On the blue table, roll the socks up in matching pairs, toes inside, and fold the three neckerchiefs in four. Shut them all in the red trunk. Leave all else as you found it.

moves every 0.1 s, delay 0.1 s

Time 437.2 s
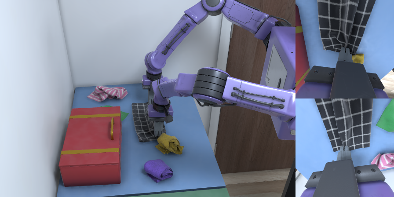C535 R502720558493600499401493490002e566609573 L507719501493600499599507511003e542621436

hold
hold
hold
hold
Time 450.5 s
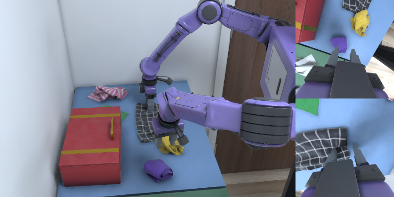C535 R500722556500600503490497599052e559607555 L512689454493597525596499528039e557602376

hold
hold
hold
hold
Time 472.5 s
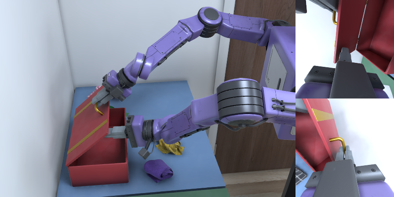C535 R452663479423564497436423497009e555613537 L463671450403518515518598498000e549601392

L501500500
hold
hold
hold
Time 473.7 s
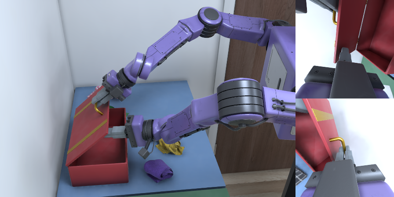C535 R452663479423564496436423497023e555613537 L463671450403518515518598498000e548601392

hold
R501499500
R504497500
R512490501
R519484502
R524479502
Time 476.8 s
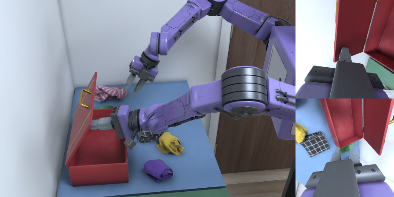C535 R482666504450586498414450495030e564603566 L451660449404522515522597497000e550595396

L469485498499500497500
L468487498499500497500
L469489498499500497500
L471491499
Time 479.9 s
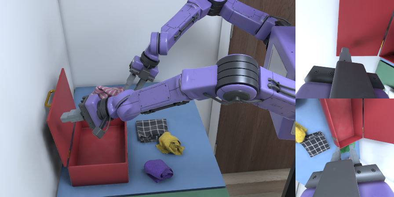C535 R482666503450586498414450495030e564603566 L433652447406530515530595495000e549593404

hold
hold
hold
L515497497501500502510
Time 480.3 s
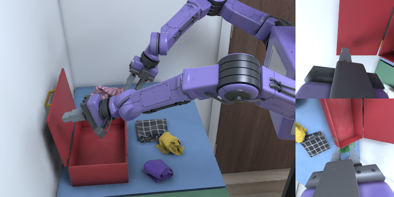C535 R481666504450586498414450495030e564603566 L434652447406530515530595495000e549593404

L530495495501500505513e512490477
L542493493501500507500
R501499500 L548491493501500508507
L549491493502500508500
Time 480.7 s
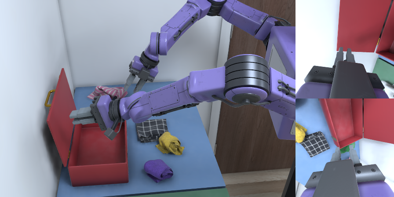C535 R481666504450586498414450495030e564603566 L444651445404525515524597496020e553590396

R501500501500501499503 L548493495502500507506
R504501505499506497500 L543501501501498500500
R508503508498512495505 L538509508501495491505
R512504512498516494500 L534516514500493484500
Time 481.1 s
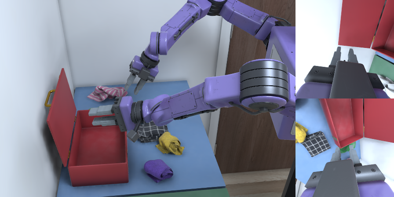C535 R482666504452588500412452500030e564602566 L459650444403522513522597498031e558587389

R514505514498518493507e502495499 L533519517500492481506
R514504514497518492500 L532520518500491480500
R514504513497519492500 L533521517500491479506
R514504513497519492500 L532520517500491479500
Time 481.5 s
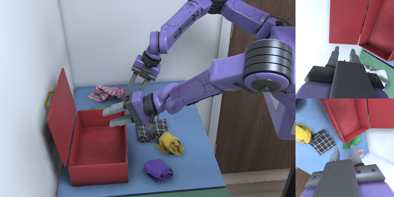C535 R487668509459591506411459519037e565600566 L469656450409542505542591501043e561579398

R515505513498519492504 L533521517500491479506
R515504513498519492500 L533520517500491479500
R515504513498518492500 L534520518501491479505
R515504512498519492500e501498500 L534520518501492479500
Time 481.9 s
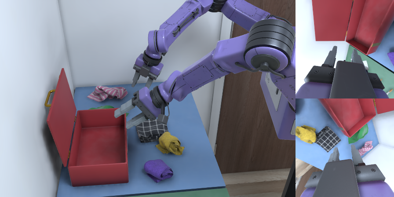C535 R491669512468594510413466536041e566599565 L478662454419559497559581505054e564575406

R515504512497518492504e501499501 L534520518501492480506
R515504512497519492500e501498501 L534520518501492480500
R515504512497519492500e502497501 L534519518501491480504
R515504511496520493500 L530516516502492481500
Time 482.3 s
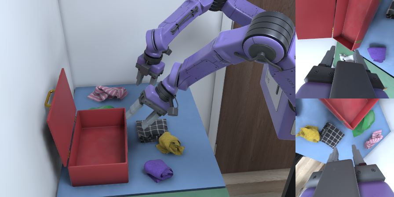C535 R496671517480597513421476557045e567597566 L490669461437577491576564513064e564574414

R515504510494520494503 L525513513503493483505
R516504509493521495500 L520510510504493485500
R516504508492521496500 L518509509504493486504
R516504508492522496500 L517508509504493486500
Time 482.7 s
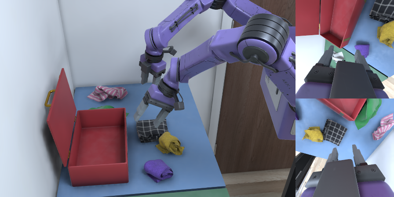C535 R501672520489599510435485574048e569596568 L497673464452587489584549522073e562576414

R515504508492522496500e509500515 L518508510505494486504
R515504509491522496500 L517507510505494487500
R515503508491521497503 L517508510505494487504
R515503508492521497500 L517508509505494487500
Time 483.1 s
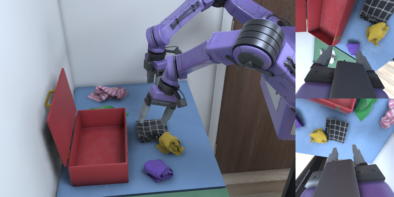C535 R505673522493600503452494587048e571596572 L502675467465593491589537529081e560578413

R515503508492521496504 L517507510505493487505
R515504508492522496500 L518507510505493487500
R515503508492522496500 L517507510504493487504
R515504508492522496500e513502518 L517507510504494487500
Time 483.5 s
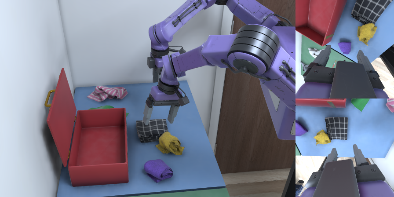C535 R511674525497600494477505597053e576595578 L508678471481598494590520538090e557581412

R514503508491522496500 L517507510504494487504
R514503508491522496500 L517506510505494487500
R514503507492520497503 L517507509505494487500
R510502505494515498500 L512504507504495491500
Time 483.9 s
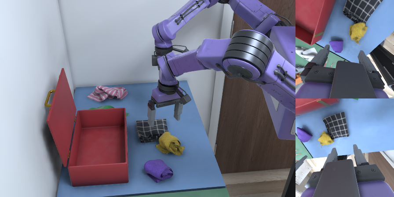C535 R514675527499599486498514599053e579596582 L513679474493600497590507544094e555583412

hold
R502500501499503499500 L503501502501499498500
hold
L500500500
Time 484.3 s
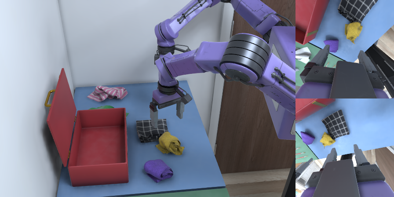C535 R516676528499598483508517598056e582596585 L515680475500600500588500547094e553585412

R500500500
hold
hold
B502500505
B508500519
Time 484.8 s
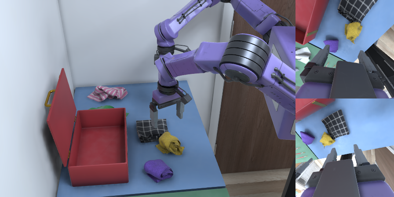C535 R516676528499599483508517598056e581596585 L515680475500600500588500547094e553585411

R499500499 L500501499 B515501538
B521501552
L497502496 B522501555
B519501547
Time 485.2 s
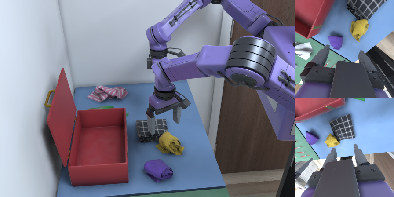C535 R504676515501598483497517598056e560596577 L509680462500600500582500557094e555585402

B513500531
L503498502
L503498504
R502499503
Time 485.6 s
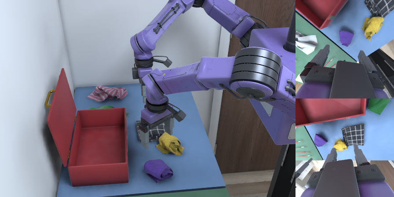C535 R497676505503599483490517598056e551596573 L506681452500600500578500563094e556585397

hold
hold
hold
hold
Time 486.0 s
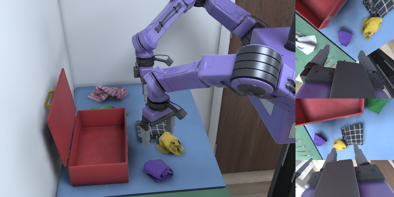C535 R497676506502599483490517598056e551596573 L506680453500600500578500562094e556585398

hold
hold
hold
hold
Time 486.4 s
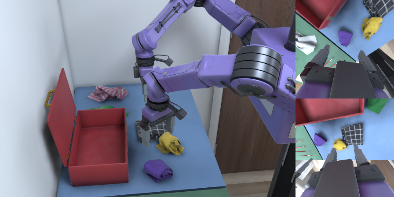C535 R498676506502599483490517598056e551596573 L506680453500600500578500562094e556585398

R500501500 L500501500
R500507500e500507500 L500507500e500507500
R500516500e500516500 L500516500e500516500
R500526500e500525500 L500526500e499525500
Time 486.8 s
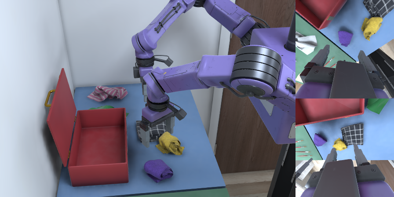C535 R498677506502599483490517598056e551598573 L506681453500600500578500562094e555587398

R500532500e499529500 L500532500e499529501
R500533500e499530500 L500533500e499530501
R500532500e499529500 L500532500e499530501
R500528500e500528500 L500528500e500528500
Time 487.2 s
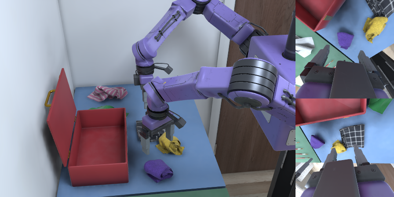C535 R497687506502599483490517598056e551607573 L506691453500600500578500562094e555596398

R500521500e502526500 L500521500e502526498
R500512500
hold
hold
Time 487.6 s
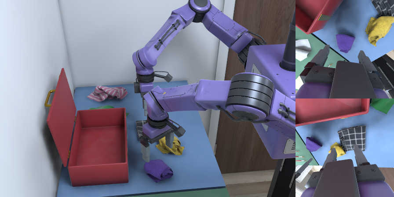C535 R497693506502599483490517598056e551613573 L506698453500600500578500562094e556603398

hold
hold
L501515498500502500500
L502528497500505500500
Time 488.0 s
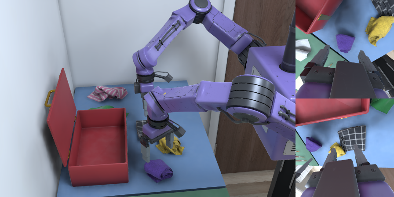C535 R497693506502599483490517598056e551613573 L506698453500600500578500562094e555603398

L503540495500507500500
L503541495500507500500
L502531496500505500500
hold
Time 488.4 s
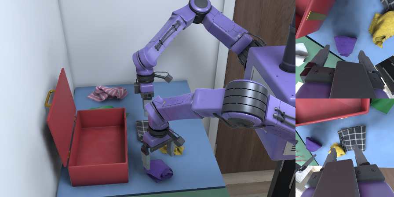C535 R497693506502599483490517598056e551613573 L507709451500600500582500557094e552608398

hold
L501501500500501500500
hold
L500500500
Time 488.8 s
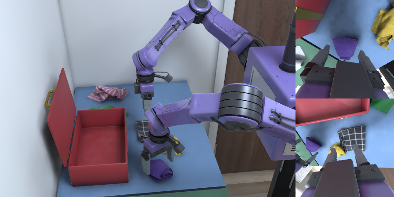C535 R497693506502599483490517598056e551613573 L507712451500600500583500555094e551609399

hold
L500504500500499500500
L500512500500497500500
L499520500500495500500
L499524501500494500500e491513505
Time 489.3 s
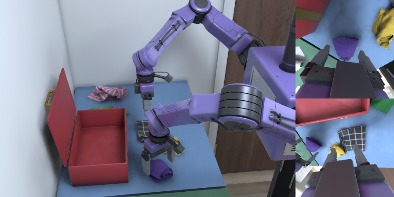C535 R497693506502599483490517598056e551613573 L507714451500600500582500557094e550610400

L499521501500495500500e492512504
Le495508502
hold
L500502500
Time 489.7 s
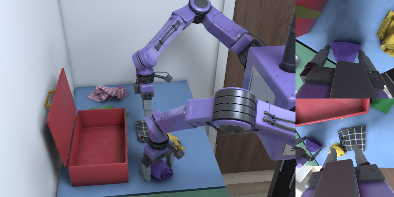C535 R497693506502599483490517598056e551613573 L507720451500600500579500561094e548613401

hold
hold
L500501500
L500503500
L500506500
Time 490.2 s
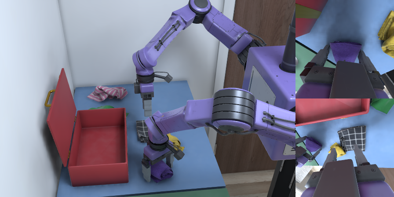C535 R497693506502599483490517598056e551613573 L507721451500600500579500561094e548613401

L500507500
L500507500
L500505500
hold
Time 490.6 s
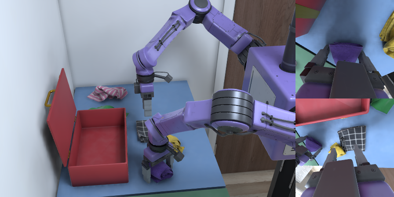C535 R497693506502599483490517598056e551613573 L507723451500600500579500561094e548614401

hold
hold
hold
L501501500500500500485
hold
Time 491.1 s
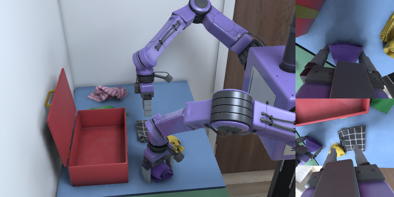C535 R497693506502599483490517598056e551613573 L507723451500600500579500561093e547614401

hold
hold
L500501499500500500490
L500501499500500500490
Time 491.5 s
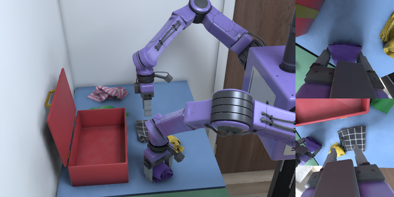C535 R497693506502599483490517598056e551613573 L507723451500600500579500561069e548614401

L500501499500500500493
hold
hold
hold
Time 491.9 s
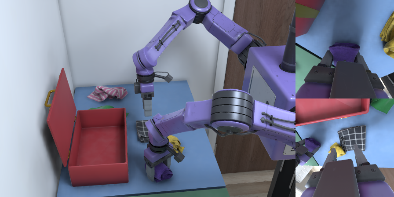C535 R497693506502599483490517598056e551613573 L507723451500600500579500561062e548614401

L500501500500500500490
L500501500500500500490
L500501500500500500496
hold
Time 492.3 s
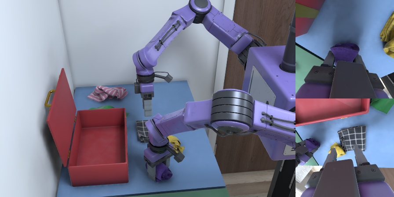C535 R497693506502599483490517598056e551613573 L507723451500600500579500561048e548614401

hold
hold
L500501500500500500490
L500501500500500500490
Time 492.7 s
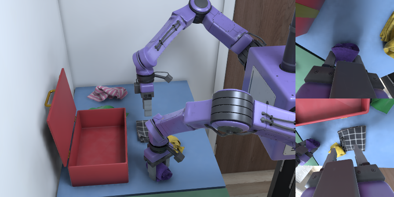C535 R497693506502599483490517598056e551613573 L507723451500600500579500561038e548614401

L500500500500500500494
hold
hold
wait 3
L499500500500500500490
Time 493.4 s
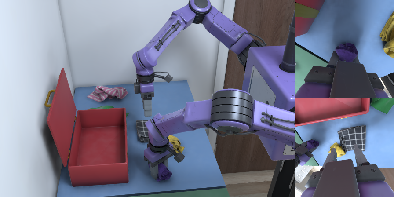C535 R497693506502599483490517598056e551613573 L507723451500600500579500561033e548614401

L499497500500500500490
L499486500499502501497
L498472501498504502500
L498461501498505503500
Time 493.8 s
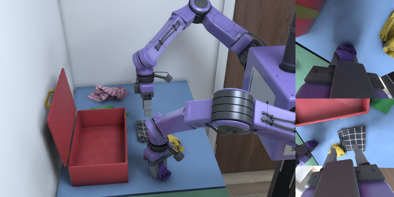C535 R497693506502599483490517598056e551613573 L506720451499600499580501559027e549612401

L496456501497506504500
L492457502497509505500e513481495
L486460502497511505500
L481463502497513506500
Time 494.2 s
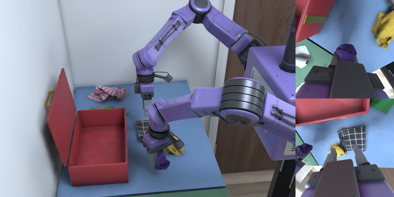C535 R497693506502599483490517598056e551613573 L504706452494600496585507552027e553605400

L479464502497514506500
L479465502496515507500
L478466503497514507500
L473475502497512506500
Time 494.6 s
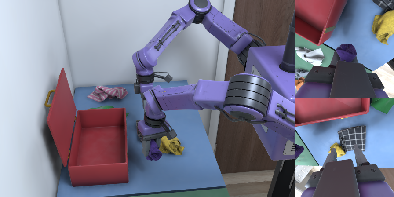C535 R497693506502599483490517598056e551613573 L498695453486599495591515538026e555602400

L468485501498510506500
L464494500498509506500e490513504
L461498500498508506500
L461499500498508506500
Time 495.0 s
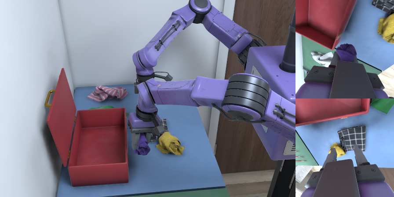C535 R497693506502599483490517598056e551613573 L487691453479598494594521527026e553605401

L461499500499508506500
L461499500499508506500
L460498500499507506500
L460498500499507506500
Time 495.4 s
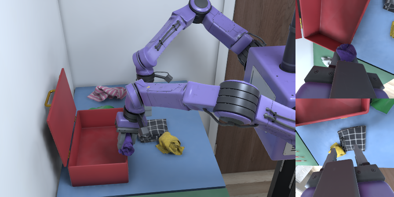C535 R497693506502599483490517598056e551613573 L474691453473596495594527519026e549611404

L461500500499507506500
L462506499499508506500
L472508499e490520505
hold
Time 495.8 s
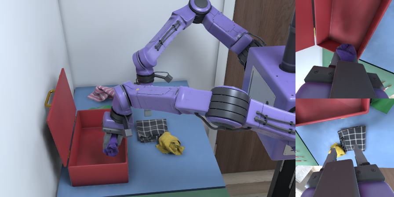C535 R497693506502599483490517598056e551613573 L462692453468595496594533511026e545617407

L493503499500501502500
hold
hold
hold
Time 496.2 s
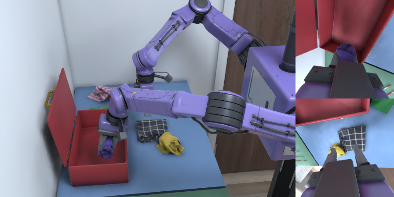C535 R497693506502599483490517598056e551613573 L461693453466594496593534510026e545619407

hold
hold
L492506500500502501497
L484513500500504502504
L478519500500505503500
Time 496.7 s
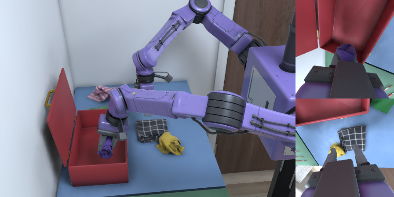C535 R498693506502599483490517598056e551613573 L459694453465594497593535509022e544620408

L476522500499506503490
L480527500499504502490
L487530500500503501503
L493524499
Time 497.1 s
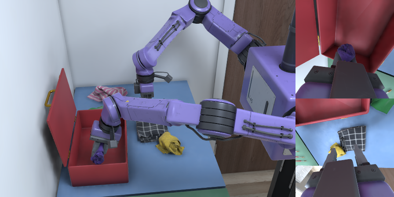C535 R497693506502599483490517598056e551613573 L452702453464593498593536504024e541629411

hold
hold
hold
hold
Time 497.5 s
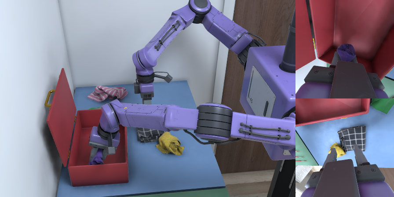C535 R497693506502599483490517598056e551613573 L451705452463593499593537504023e541631412

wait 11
L500501500
L500504500
L500506501
L500507501
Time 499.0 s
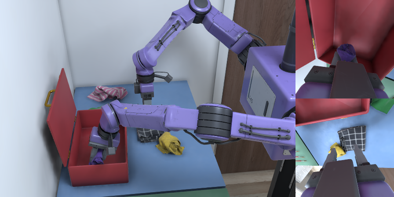C535 R497693506502599483490517598056e551613573 L451706452463593499593537504023e541631412

L499507500500500499500
L499507500
L499508500
L500508501
